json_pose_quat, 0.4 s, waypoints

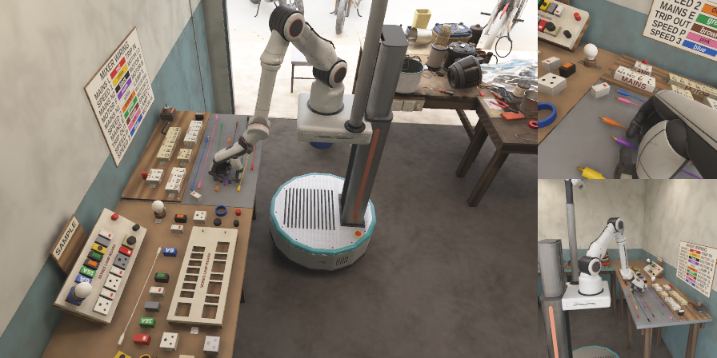R 482 347 -3, 2 31 -95, 100 -6 0, 7, tips 24 47 154, 25 87 156, 9 62 105, -14 57 94, -30 56 85. Base. Camera 201 1439 1132, 6 -70 -71, -100 -8 0
{"arm": {"position": [0.482, 0.347, -0.003], "rotation": [0.105, -0.720, -0.676, -0.114], "gripper": 0.007, "thumb": [0.024, 0.047, 0.154], "index": [0.025, 0.087, 0.156], "middle": [0.009, 0.062, 0.105], "ring": [-0.014, 0.057, 0.094], "little": [-0.030, 0.056, 0.085]}, "base": [0.000, 0.000, 0.000]}

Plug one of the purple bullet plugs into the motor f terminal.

{"arm": {"position": [0.481, 0.347, -0.005], "rotation": [0.106, -0.720, -0.676, -0.113], "gripper": 0.000, "thumb": [0.024, 0.051, 0.155], "index": [0.026, 0.081, 0.157], "middle": [0.009, 0.062, 0.106], "ring": [-0.014, 0.058, 0.094]}}
